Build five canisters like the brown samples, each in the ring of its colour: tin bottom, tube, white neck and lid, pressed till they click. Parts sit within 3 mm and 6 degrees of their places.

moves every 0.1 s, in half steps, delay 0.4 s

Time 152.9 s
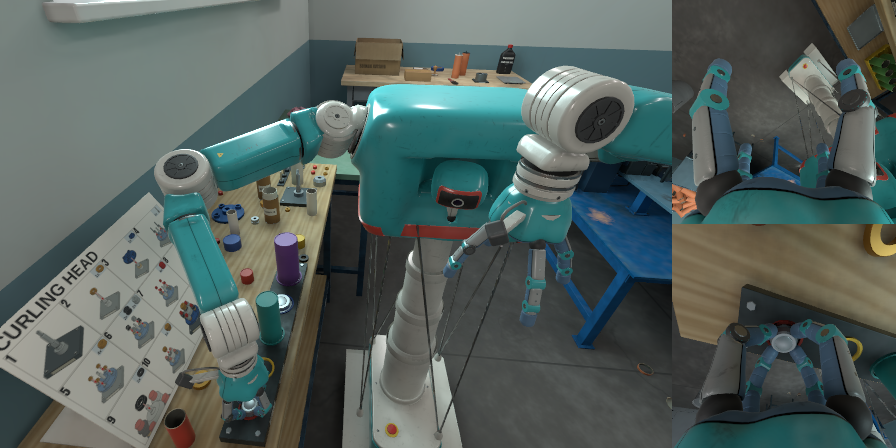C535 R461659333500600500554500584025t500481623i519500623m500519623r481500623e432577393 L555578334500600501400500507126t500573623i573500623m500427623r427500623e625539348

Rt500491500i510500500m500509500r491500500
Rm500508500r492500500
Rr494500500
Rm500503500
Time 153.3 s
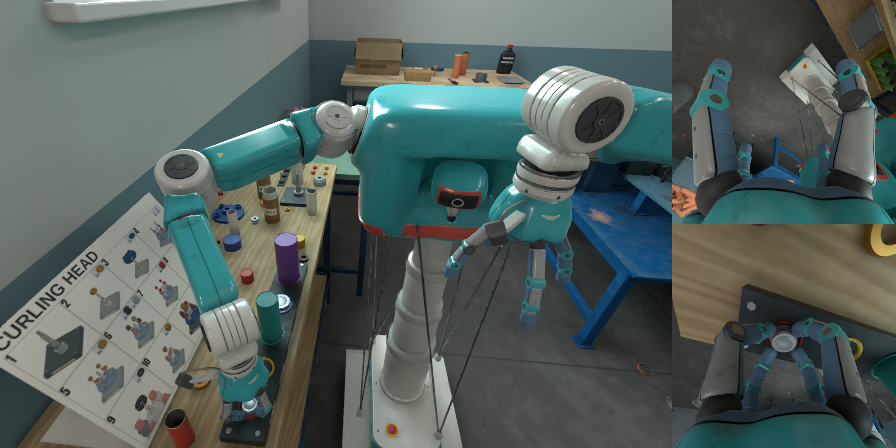C535 R460659333500600500554500584031t500477623i522500623m500522623r478500623e432577393 L555578334500600501400500507126t500573623i573500623m500427623r427500623e625539348

R500496500
R500490500
R502484502
R502472502
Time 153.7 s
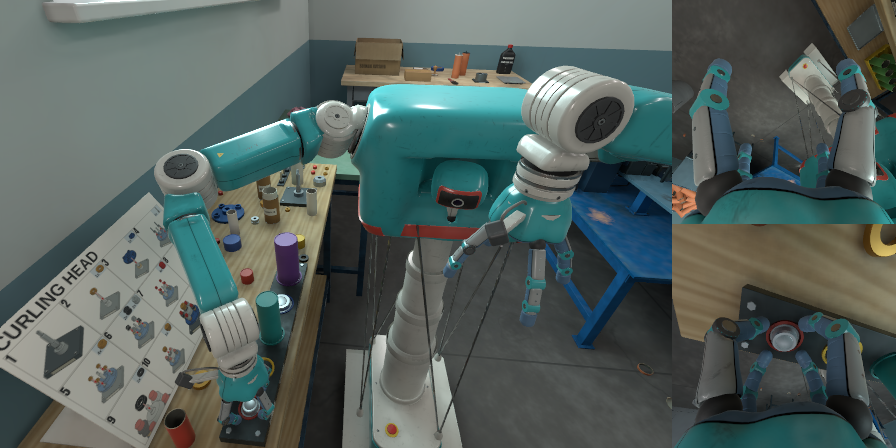C535 R460658333500600500554500584047t500470623i530500623m500530623r470500623e432577393 L555578334500600501400500507126t500573623i573500623m500427623r427500623e625539348

R500456502
R496438499
R488426498
R473418491500504500500
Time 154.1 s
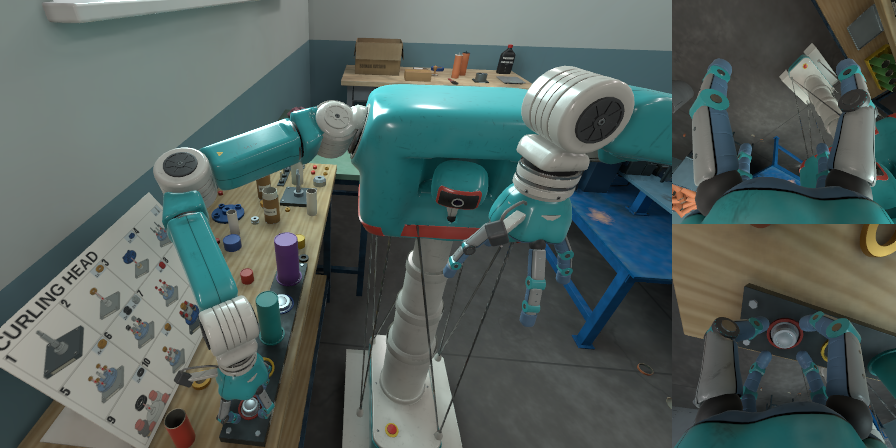C535 R461657333500600500554500584048t500469623i531500623m500531623r469500623e431576393 L555578334500600501400500507126t500573623i573500623m500427623r427500623e625539348

R452420482500508500500
R429444471500512500500
R417474467500514500500
R419492468500512500500
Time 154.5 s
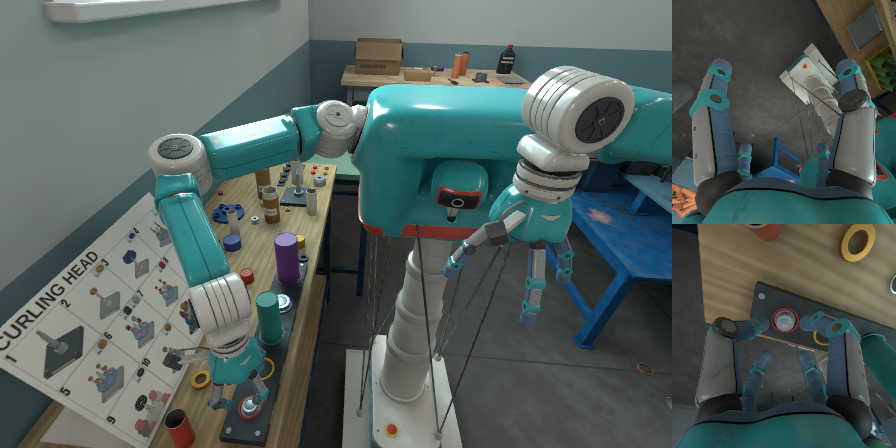C535 R459645333500600500554500584048t500469623i531500623m500531623r469500623e430570395 L555578334500600501400500507126t500573623i573500623m500427623r427500623e625539348

R435504472500510500500
R454514480500508500500
R471518490
R486516496500502502500
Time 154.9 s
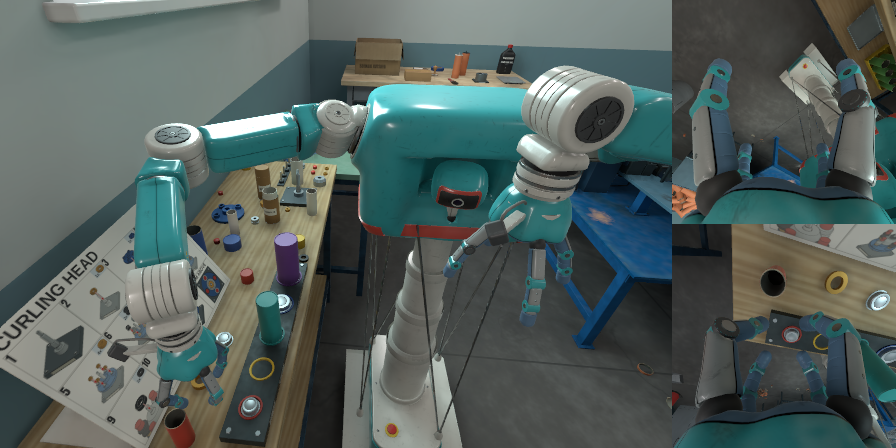C535 R443634326500600500562500579048t500469623i531500623m500531623r469500623e429565396 L555578334500600501400500507126t500573623i573500623m500427623r427500623e625539348

R496512499
R500506502
R500502502
hold
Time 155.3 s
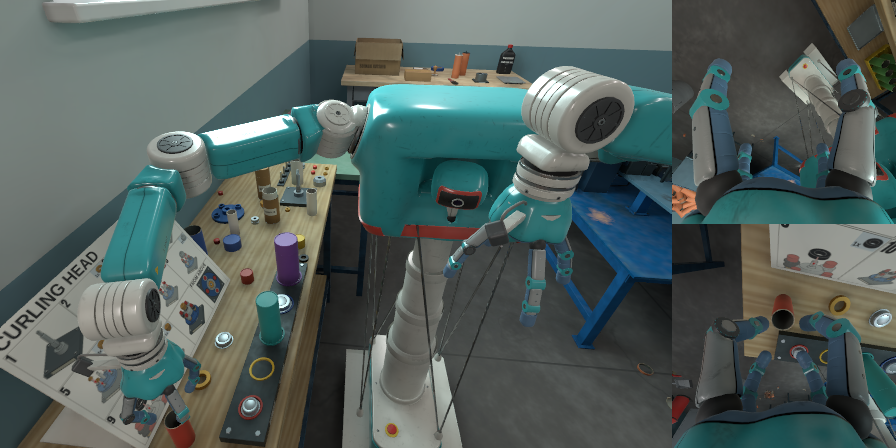C535 R434637322500600500565500576048t500469623i531500623m500531623r469500623e431568393 L555578334500600501400500507126t500573623i573500623m500427623r427500623e625539348

hold
R502500502m500499500
R500512502t500501500i497500499m500496499r503500499
R498528502t500505499i491500498m500491498r509500498
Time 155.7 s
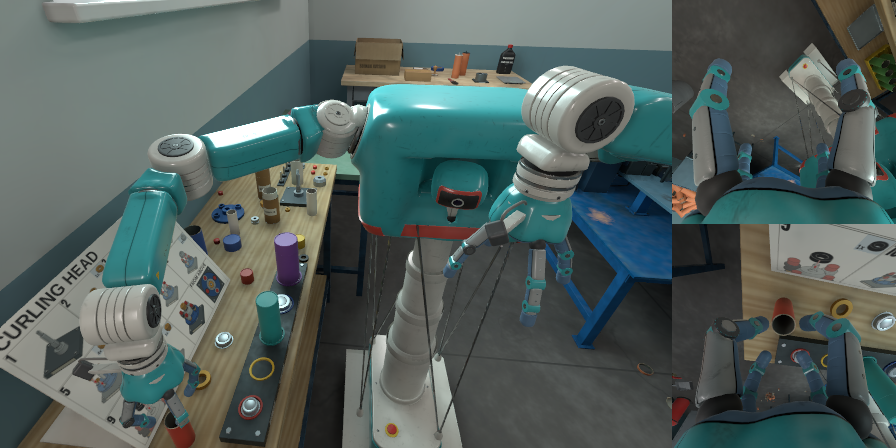C535 R434639322500600500565500576048t500469623i531500623m500531623r469500623e431569392 L555578334500600501400500507126t500573623i573500623m500427623r427500623e625539348

R498542502t500501500i498500500m500498500r502500500
R500548500t500504499i494500499m500494499r506500499
R500540500t500498501i504500501m500504501r496500501
R500530502
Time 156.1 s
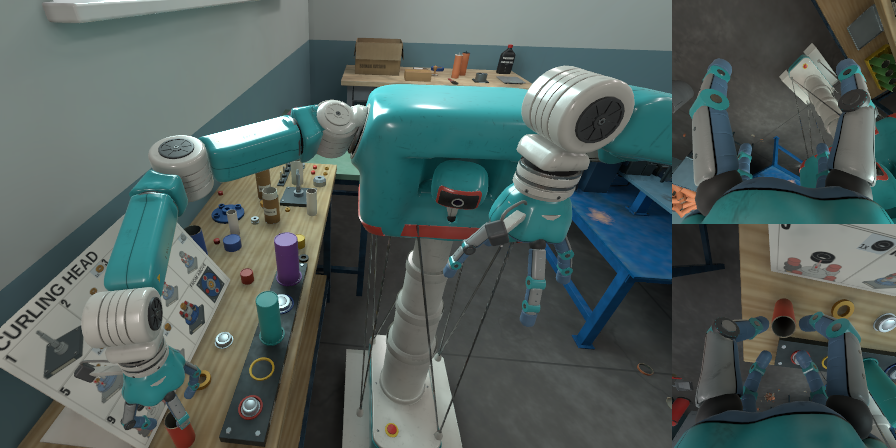C535 R434641322500600500565500576045t500470623i530500623m500529623r471500623e431570392 L555578334500600501400500507126t500573623i573500623m500427623r427500623e625539348

R500518502m500505501
R502510502
hold
R500498502
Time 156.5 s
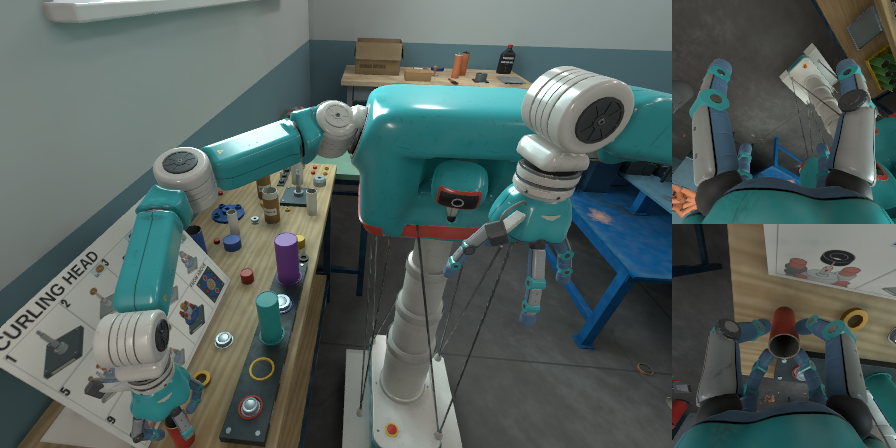C535 R433650322500600500565500576038t500473622i525500622m500525622r475500622e433575391 L555578334500600501400500507126t500573623i573500623m500427623r427500623e625539348

hold
hold
Rt500504500i497500500m500496500r503500500
Rt500512500i489500500m500488500r511500500
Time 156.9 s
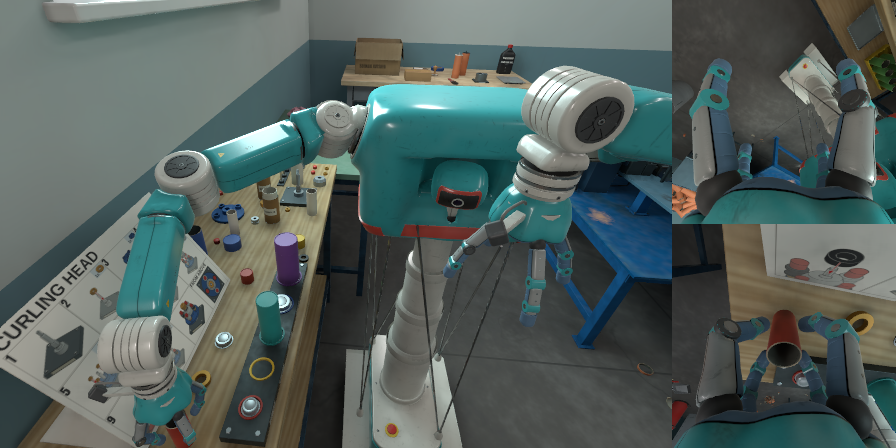C535 R433653322500600500565500576045t500471623i530500623m500529623r471500623e433576390 L555578334500600501400500507126t500573623i573500623m500427623r427500623e625539348

Rt500512500i489500500r511500500
Rt500504500i494500500m500494500r506500500
Rt500505497i493500497m500491496r507500497
Rt500512493i483500491m500481490r517500491
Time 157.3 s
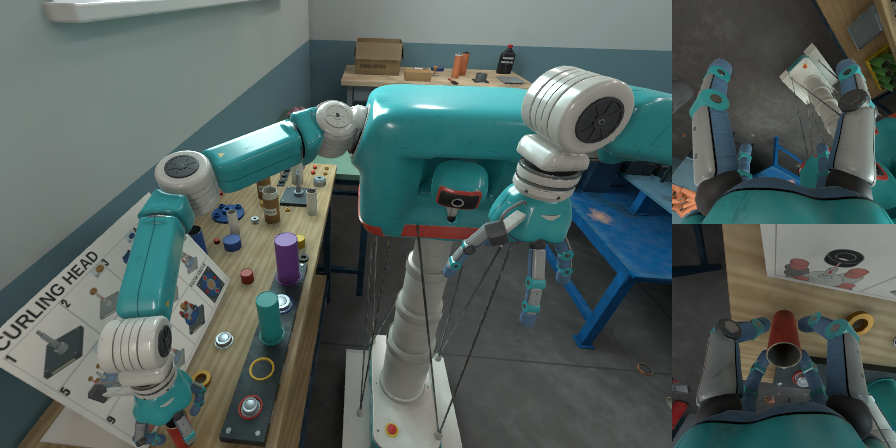C535 R433653322500600500565500576044t500471623i529500623m500529623r471500623e433576390 L555578334500600501400500507126t500573623i573500623m500427623r427500623e625539348

Rt500519489i475500485m500473484r525500485
Rt500518490i476500486r524500486
Rt500517491i477500487
Rr523500487
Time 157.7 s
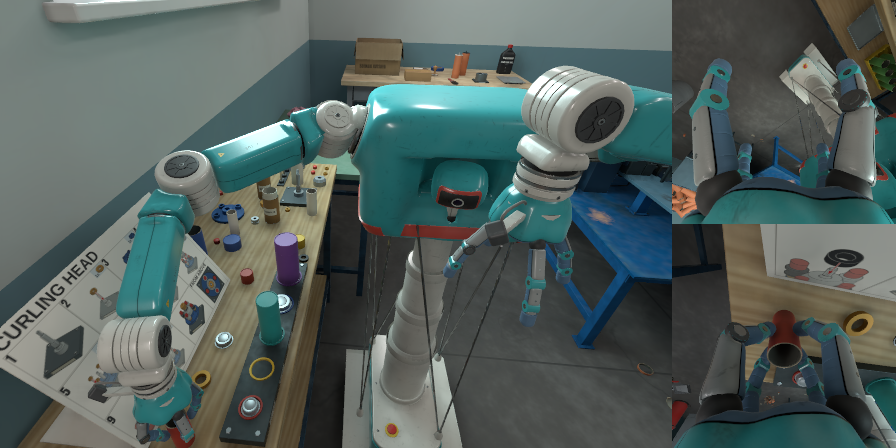C535 R433653322500600500565500576030t500479624i522500623m500522624r478500623e433576390 L555578334500600501400500507126t500573623i573500623m500427623r427500623e625539348

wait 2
R500482502
R502466502
R507448505
R519438510500498500500
R538434519500494500500
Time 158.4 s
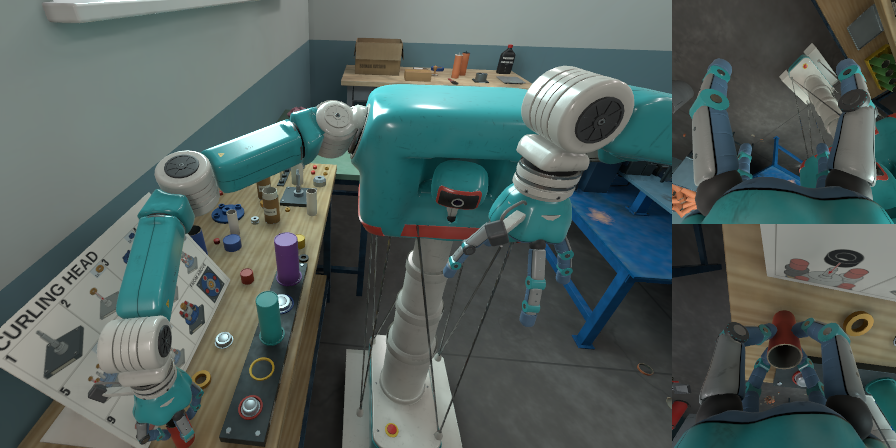C535 R433653322500600500565500576027t500480622i521500622m500520622r480500622e433576390 L555578334500600501400500507126t500573623i573500623m500427623r427500623e625539348

R559440528500492500500
R576460534500490500500
R584484537500488498500
R576500534500490498500
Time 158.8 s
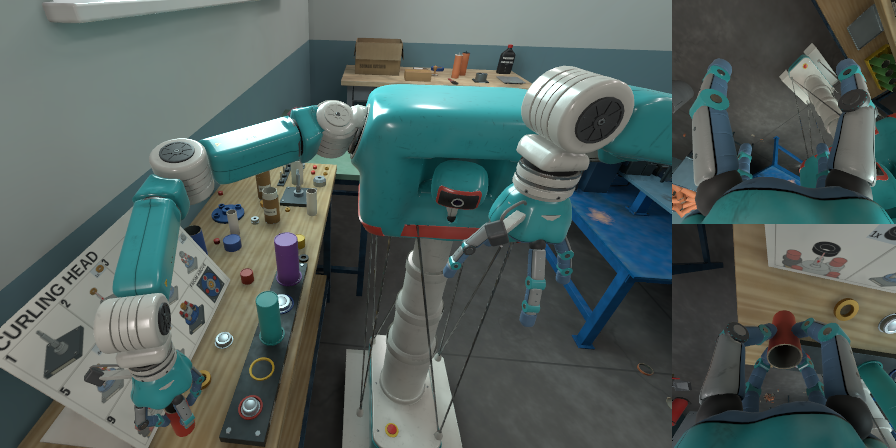C535 R435643323500600500565500576027t500480622i521500622m500520622r480500622e431571392 L555578334500600501400500507126t500573623i573500623m500427623r427500623e625539348

R563508530500492500500
R546514522500494500500
R530516514502496498500
R515516506
